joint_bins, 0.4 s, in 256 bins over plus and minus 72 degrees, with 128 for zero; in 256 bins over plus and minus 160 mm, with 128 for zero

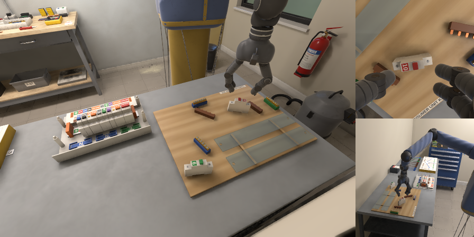R joints 103 7 -111 100 -69 9 -61, 695 126 984, 0 0 -100, -46 -89 0, 57, tips 0 -40 176, 15 39 178, -15 39 178. Torso joints 764. Base. Camera 1186 -134 1337, -70 1 -71, 5 100 -3

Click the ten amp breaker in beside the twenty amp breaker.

127 126 128 126 128 127 128 95 128 128 128 128 128 128 128 128 128 128 128 128 128
